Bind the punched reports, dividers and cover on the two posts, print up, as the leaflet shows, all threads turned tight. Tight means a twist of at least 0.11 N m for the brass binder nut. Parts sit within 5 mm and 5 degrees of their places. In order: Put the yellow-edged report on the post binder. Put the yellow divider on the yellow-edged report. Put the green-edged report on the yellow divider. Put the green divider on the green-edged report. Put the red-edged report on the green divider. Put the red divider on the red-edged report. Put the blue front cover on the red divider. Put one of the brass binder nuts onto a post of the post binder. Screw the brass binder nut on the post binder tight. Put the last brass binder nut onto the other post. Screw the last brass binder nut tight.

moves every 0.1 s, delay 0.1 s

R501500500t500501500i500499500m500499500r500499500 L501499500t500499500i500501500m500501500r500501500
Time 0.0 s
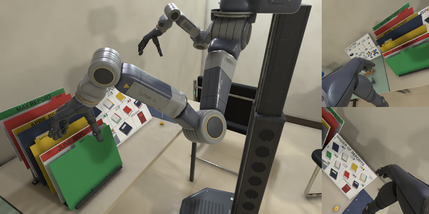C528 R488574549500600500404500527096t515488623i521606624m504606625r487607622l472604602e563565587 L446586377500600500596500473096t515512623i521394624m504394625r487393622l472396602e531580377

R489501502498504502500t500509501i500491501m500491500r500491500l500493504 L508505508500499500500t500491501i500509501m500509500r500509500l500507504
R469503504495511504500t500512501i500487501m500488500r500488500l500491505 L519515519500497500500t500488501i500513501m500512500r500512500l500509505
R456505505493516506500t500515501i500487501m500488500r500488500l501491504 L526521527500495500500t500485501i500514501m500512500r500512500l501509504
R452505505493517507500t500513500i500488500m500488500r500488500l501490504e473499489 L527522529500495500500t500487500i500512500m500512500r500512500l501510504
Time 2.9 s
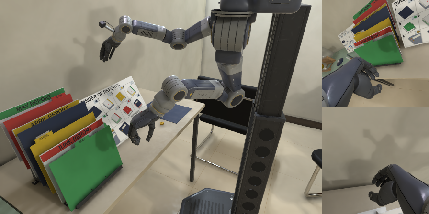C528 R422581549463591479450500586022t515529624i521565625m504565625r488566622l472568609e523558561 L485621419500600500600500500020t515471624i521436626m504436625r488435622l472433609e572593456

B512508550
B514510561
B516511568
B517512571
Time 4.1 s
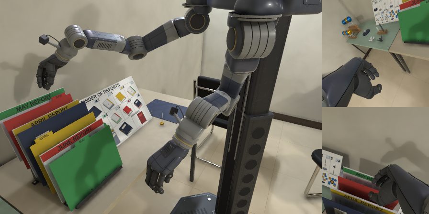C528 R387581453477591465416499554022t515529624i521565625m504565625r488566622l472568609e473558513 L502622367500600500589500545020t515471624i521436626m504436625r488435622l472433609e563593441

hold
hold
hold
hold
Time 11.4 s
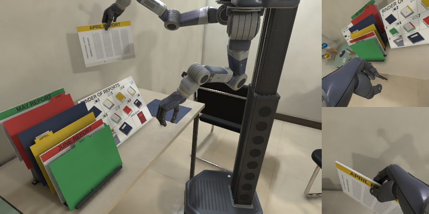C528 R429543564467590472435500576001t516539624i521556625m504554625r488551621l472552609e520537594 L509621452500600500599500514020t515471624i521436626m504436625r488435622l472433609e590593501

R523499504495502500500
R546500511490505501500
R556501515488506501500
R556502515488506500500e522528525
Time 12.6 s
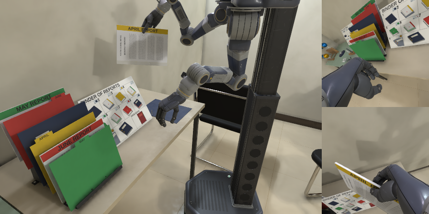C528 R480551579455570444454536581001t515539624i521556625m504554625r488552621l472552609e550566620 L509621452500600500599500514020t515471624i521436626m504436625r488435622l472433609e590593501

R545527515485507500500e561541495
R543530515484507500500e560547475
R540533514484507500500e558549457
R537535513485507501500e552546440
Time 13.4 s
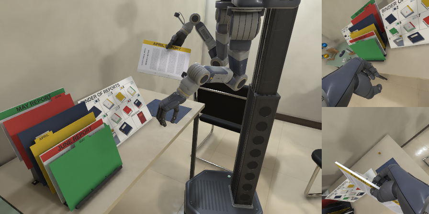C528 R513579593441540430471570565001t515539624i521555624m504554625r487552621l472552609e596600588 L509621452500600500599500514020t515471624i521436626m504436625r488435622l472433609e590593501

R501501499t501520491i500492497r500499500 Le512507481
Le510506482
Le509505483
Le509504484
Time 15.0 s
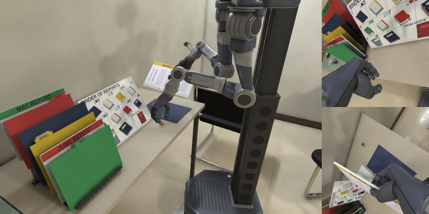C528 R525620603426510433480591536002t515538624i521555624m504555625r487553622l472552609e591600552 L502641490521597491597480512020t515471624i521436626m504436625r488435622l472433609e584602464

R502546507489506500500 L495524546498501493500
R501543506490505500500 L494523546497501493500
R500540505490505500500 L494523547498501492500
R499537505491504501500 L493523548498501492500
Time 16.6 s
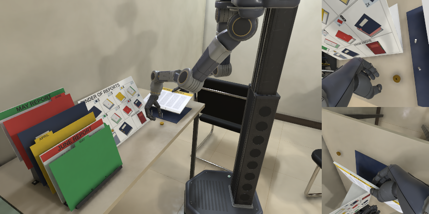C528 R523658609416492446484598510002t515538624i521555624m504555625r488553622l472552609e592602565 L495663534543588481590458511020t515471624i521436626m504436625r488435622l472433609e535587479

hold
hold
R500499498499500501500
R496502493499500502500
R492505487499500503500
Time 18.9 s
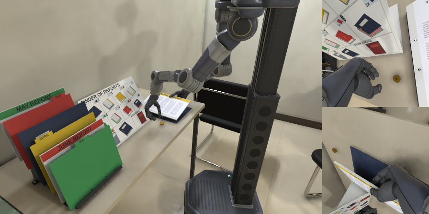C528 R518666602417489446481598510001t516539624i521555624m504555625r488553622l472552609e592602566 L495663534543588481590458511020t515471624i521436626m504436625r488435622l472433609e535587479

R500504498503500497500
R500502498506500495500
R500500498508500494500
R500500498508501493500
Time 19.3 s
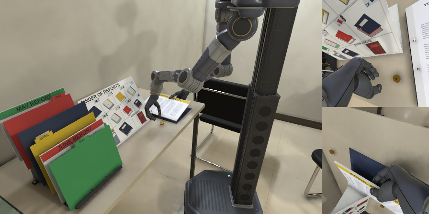C528 R518668602416498445486598517001t516539624i522556624m504555625r488553622l472552609e593602564 L495663534543588481590458511020t515471624i521436626m504436625r488435622l472433609e535587479

R500500498508501492500i499492497r500496498
R501499498509500492500
R501499499509500493500
R501499499509500493500e498498486
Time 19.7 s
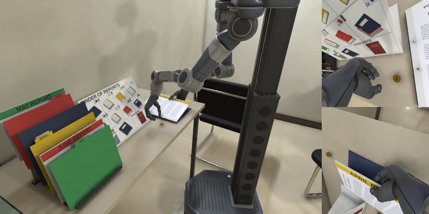C528 R518669601417515446497595530001t516540624i521557625m504555625r487552621l472552609e593601557 L495663534543588481590458511020t515471624i521436626m504436625r488435622l472433609e535587479

R500499498509500492500
R500500499508500492500t501514495i499492498r500498499
R501499499505500496500t500504498i500497499m500499499r500499500
Rt500499500i500500499m500501500r500501500l500501500
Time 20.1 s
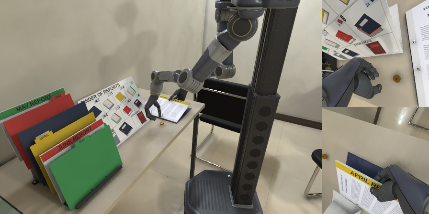C528 R518670601419530450507590543001t516541623i521559626m504556626r487552622l472552609e593600551 L495663534543588481590458511020t515471624i521436626m504436625r488435622l472433609e535587479

R501499499500500500500t500497500i500501499m500502500r500502500l500502500
Rt500496500i500502499m500503499r500504500l500504500
Rt500495500i500502499m500503499r500504500l500505500
hold
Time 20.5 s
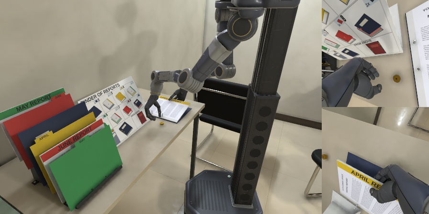C528 R518670601419531450508590543008t516537623i521563625m504559625r487556622l472555609e593600551 L495663534543588481590458511020t515471624i521436626m504436625r488435622l472433609e535587479

Rm500502500
R501499500501500500500i500499500m500501500
R503500503505500497500
R505500505509500494500m500499500
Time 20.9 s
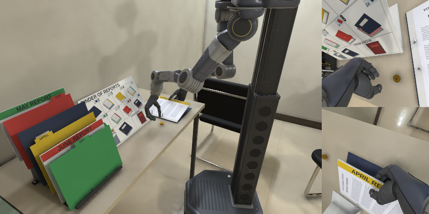C528 R518670601419532450508590544013t516535623i521565625m504562625r487558622l472558609e593600551 L495663534543588481590458511020t515471624i521436626m504436625r488435622l472433609e535587479

R504500504507500496500i500497500
hold
Ri500496499
hold
R501499500501500499500 L501498496
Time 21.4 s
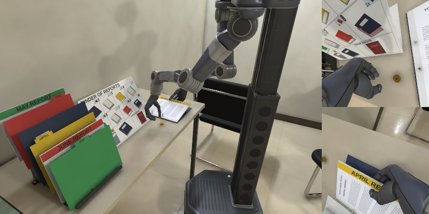C528 R519671603421539453512585551012t516535623i521563625m504561625r487558622l472558609e593600549 L495663534543588481590458511020t515471624i521436626m504436625r488435622l472433609e535587479

R503501503505500496500 L503491482501500502500
R506502506509500494500 L505484468502499505500
R507502507510500494500 L507481461503499506500
R508500509508500496500i500497499 L508480459503499506500e530517462
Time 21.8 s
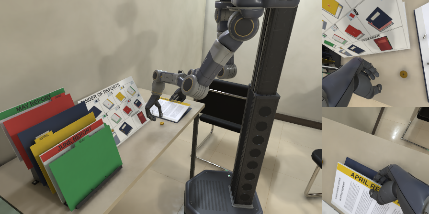C528 R521672606424550457518578559012t516535623i521563625m504561625r487558622l472558609e594599548 L497658523538591483592463511020t515471624i521436626m504436625r488435622l472433609e543593466

R509497512504500498500 L507480460502499506500
R511494515502500499500 L507481462502499506500
R512489518i500499500 L507481462502499505500
R511482517t500496501i500502501m500503500r500505499l500507500 L507481462502499506500
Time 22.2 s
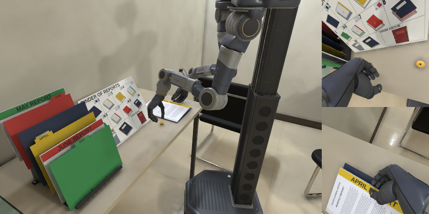C528 R524671611425553460519575563011t516535623i521560624m504561625r487558622l472558609e594599549 L499651508531594487595470511020t515471624i521436626m504436625r488435622l472433609e556599457

R501471500504496500500t499495501i500503501r500507500l500508500 L507481462502499506500
R490463480507492499500t499495501i500504501m500504500r501507500l500508500 L507480462502499506500
R483459471509490499500e504491475 L506480461503499506500
R481459471509490500500t499498500e505491478 L506481460502499506500
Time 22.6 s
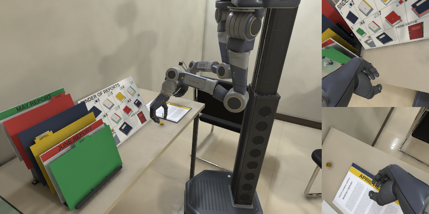C528 R523657609429556458515570569019t516530624i521564625m504565625r487565622l472567609e594598545 L502642492522597492597479512020t515471624i521436626m504436625r488435622l472433609e582602463

R479460472509490500500e507492484 L506481460501499506500
R477460473509489500500 L507481461502499506500
R476461474510489500500 L508482462502500506500
R475462474510489500500 L507481462502500506500
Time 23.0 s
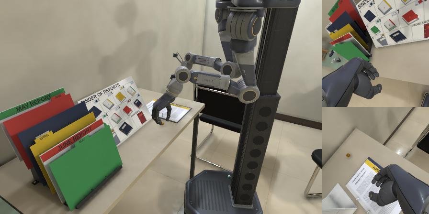C528 R513638595437564456502558582022t515529624i521565626m504565625r488566622l472568609e599595538 L505633473512599495598488513020t515471624i521436626m504436625r488435622l472433609e600598481

R472463474510489500500 L507481462502499506500
R470464475509489500500 L507481462502499506500
R467465476509489500500 L506481462503499506500
R466467477510489500500 L506482465502499505500
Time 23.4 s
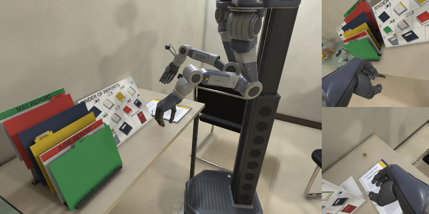C528 R502624585443570456489547588022t515528624i521565626m504565625r488566622l472568609e600597544 L508626458504600498599496514020t515471624i521436626m504436625r488435622l472433609e602596485

R471473481509490500500 L504488478501499503500
R477480485507491499500
R478483487506492499500e471494582
R472480486507492500500e456485568
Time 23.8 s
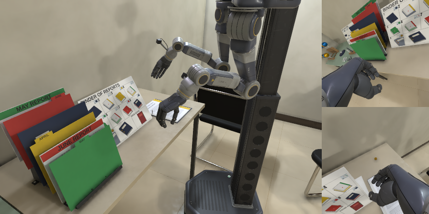C528 R490614577450576458477535591022t515528624i521565626m504565625r488566622l472568609e594602577 L509622451500600500599500515020t515471624i521436626m504436625r488435622l472433609e599597485

R463475483508490500500e442477555
R458473481510488500500e436472540
R455474481510488500500e438469524
R455477483510489500500e443468513 L501500499
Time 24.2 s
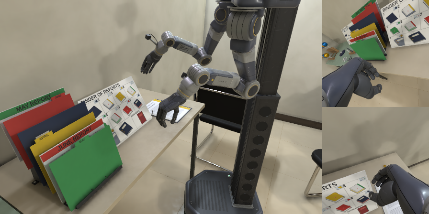C528 R474604569457582462463523590022t515528624i521565626m504565625r488566622l472568609e570593600 L509622451500600500599500515020t515471624i521436626m504436625r488435622l472433609e599597485

R454478484510489500500
R454480486510488500500
R453482487510488500500
R452485488510489500500e461467490
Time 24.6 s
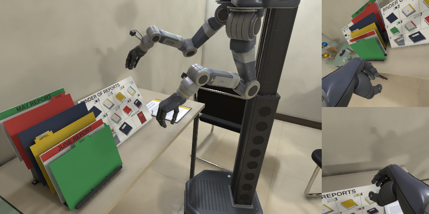C528 R454596562463587468448510585022t515528624i521565626m504565625r488566622l472568609e546579602 L509622451500600500599500515020t515471624i521436626m504436625r488435622l472433609e599597485

R451487489510490500500e464466487
R466491494507493500500
R487496498
hold
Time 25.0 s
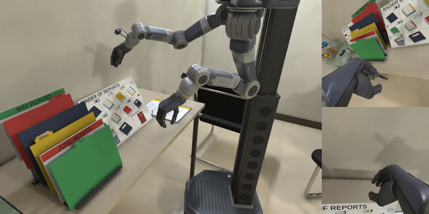C528 R436591557467591474438500579022t515528624i521565626m504565625r488566622l472568609e531566596 L509622451500600500599500515020t515471624i521436626m504436625r488435622l472433609e599597486

hold
hold
R501500501
hold
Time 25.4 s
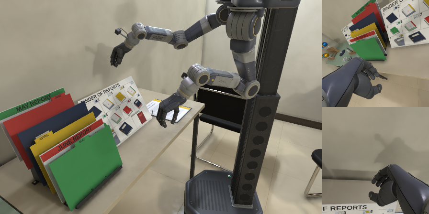C528 R437591558467591474438500579022t515528624i521565626m504565625r488566622l472568609e531566596 L509622451500600500599500515020t515471624i521436626m504436625r488435622l472433609e599597486

R501501502 L500501499
R501501502
R502500501500499500500
hold
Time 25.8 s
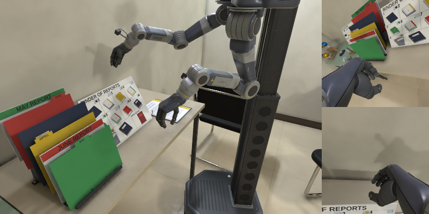C528 R436592558467591474438500579022t515528624i521565626m504565625r488566622l472568609e531566596 L509622451500600500599500515020t515471624i521436626m504436625r488435622l472433609e599597485

hold
hold
B503506505
B508516514
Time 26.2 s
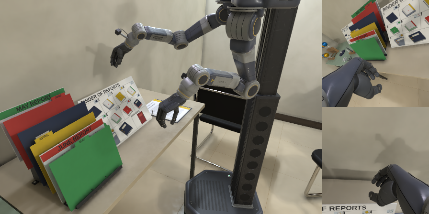C528 R436591558467591473437500578022t515528624i521565626m504565625r488566622l472568609e532566597 L509622450500600500599500515020t515471624i521436626m504436625r488435622l472433609e599597485

R499500497 B514528525
B519539533
L498502493501500500500 B523547540
B525553546
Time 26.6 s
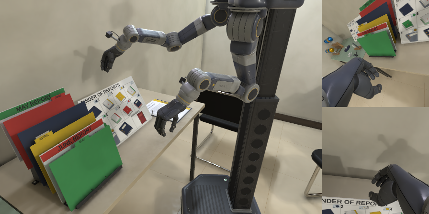C528 R423592526470591470430500572022t515528624i521565626m504565625r488566622l472568609e514566573 L506622426500600500597500525020t515471624i521436626m504436625r488435622l472433609e592597469

B526556549
B527557549
B526555547
L502499501 B524550544
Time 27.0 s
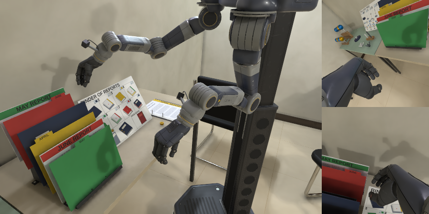C528 R410592475475591466420500560022t515528624i521565626m504565625r488566622l472568609e493566536 L507622388500600500592500539020t515471624i521436626m504436625r488435622l472433609e586597445

B521543538
B517535531
B512525522
B506513512
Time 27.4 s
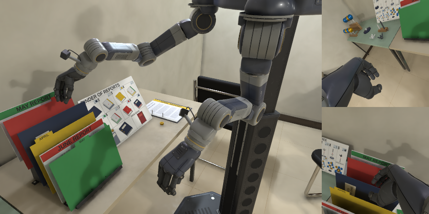C528 R406592440478591465415500552022t515528624i521565626m504565625r488566622l472568609e483566510 L510623363500600501588500547020t515471624i521436626m504436625r488435622l472433609e584597429

hold
hold
hold
hold
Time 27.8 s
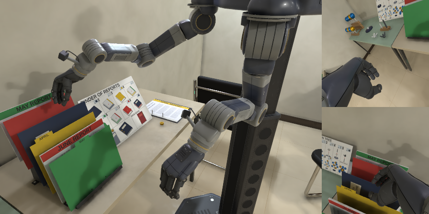C528 R406591441478591464415500552022t515528624i521565626m504565625r488566622l472568609e482566509 L511622364500600500588500548020t515471624i521436626m504436625r488435622l472433609e584597428

hold
hold
hold
hold
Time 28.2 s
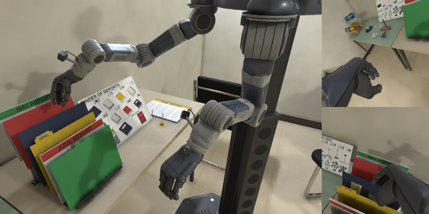C528 R406592439478591464414500552022t515528624i521565626m504565625r488566622l472568609e482566508 L511622363500600500588500548020t515471624i521436626m504436625r488435622l472433609e584597427

R502499503
hold
R501508499
R500524497
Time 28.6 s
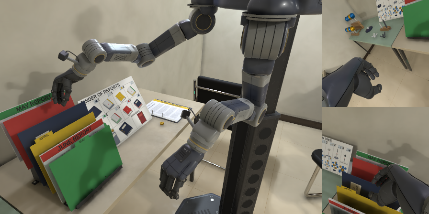C528 R406592440478591464414500552022t515528624i521565626m504565625r488566622l472568609e482566508 L511622364500600500588500548020t515471624i521436626m504436625r488435622l472433609e584597427

R500535496
R501536497
R502533498e506509498
R502530499
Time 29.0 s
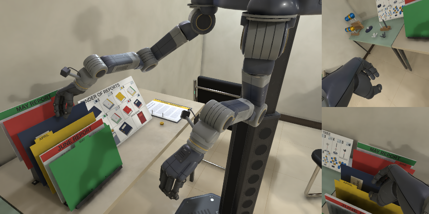C528 R406607438478591464414500552022t515528624i521565626m504565625r488566622l472568609e485571507 L511622363500600500588500548020t515471624i521436626m504436625r488435622l472433609e584597427

R502526500r500499500
R504523498
R505522498t500501500i500499500m501500500l500499501
R506521498
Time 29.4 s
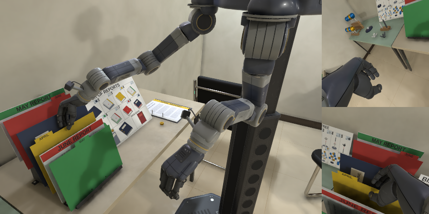C528 R407619437478591464414500552021t515529624i521565626m504564625r488565622l472568609e488575505 L511622363500600500588500548020t515471624i521436626m504436625r488435622l472433609e584597427

R505516498l500499500
Rm499501500
R501501501
Rm499501501
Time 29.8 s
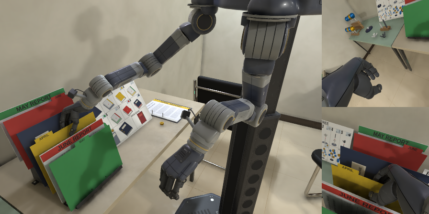C528 R408623436478591464414500552020t515529624i521564626m504564625r488565622l472567609e490577505 L511622363500600500588500548020t515471624i521436626m504436625r488435622l472433609e584597427

Rt500505500i500494500m500496501r500495500l500495500
hold
Rt500505500i500494500m500494500r500495500l500495500
Rt500504500i500494499m500494499r500495500l500495500
Rt500504500i500494499m500494499r500495500l500495500
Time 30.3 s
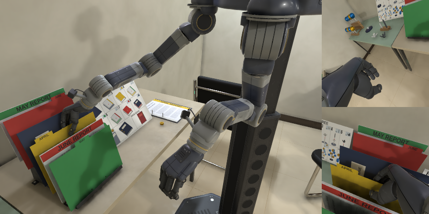C528 R408624437478591464415500552010t515534624i521558626m504559626r488560622l472562609e490577505 L511622363500600500588500548020t515471624i521436626m504436625r488435622l472433609e584597427

Rt500504500i500494500m500494500r500495500l500495500
R501499500t500504500m500495500r500495500l500495500
Ri499500500r500495500
Rt501507498i499496498m500499499r500494500l500494500
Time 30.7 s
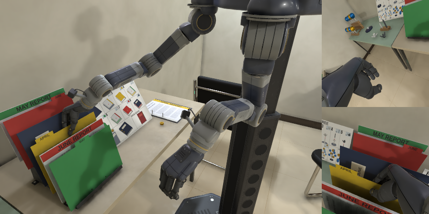C528 R408623437478591464415500552000t515538625i521553626m504552626r488553622l472554609e490577505 L511622363500600500588500548020t515471624i521436626m504436625r488435622l472433609e584597427

Rt502515494i499492496m500498498
Rt502520491i499488495m501496497
Rr500496498l501499500
R501490500t502519492i500487495m500495498l501499500
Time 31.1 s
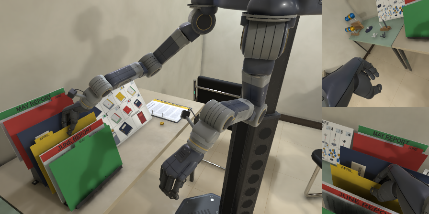C528 R408623437478591464414500552000t515540624i520552625m504551625r488550622l472550609e490577505 L511622363500600500588500548020t515471624i521436626m504436625r488435622l472433609e584597427

R501476501i500487495r501496498l501498499e494492504
R501462501e491488505
R501453500e490486503
R501449500e488484502
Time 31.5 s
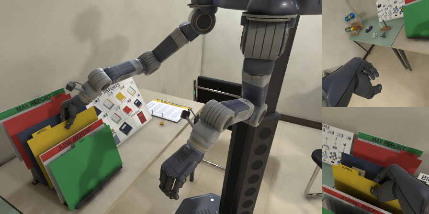C528 R408612437478591464414500552000t516540624i522552626m504550625r488548622l473548609e486572506 L511622363500600500588500548020t515471624i521436626m504436625r488435622l472433609e584597427

R501446501e487481501
R501445501e486479499
R501445500e486477497
R501445499e486475495
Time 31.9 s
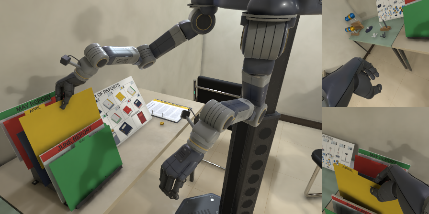C528 R408591437478591464415500552000t516540624i521552626m504550625r488548622l473548609e482566507 L511622363500600500588500548020t515471624i521436626m504436625r488435622l472433609e584597427

R501444500e487473494
R501445500e488472493
R501445500e488469492
R501445500t500520492m501497499r500498499e489467492
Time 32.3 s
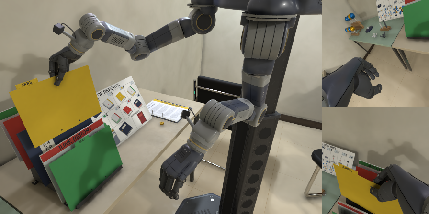C528 R408565437478591464414500552000t516540624i521552626m504550624r488548621l473548609e475551503 L511622363500600500588500548020t515471624i521436626m504436625r488435622l472433609e584597427

R501444500e491466491
R502457500
R502480500
R501496501
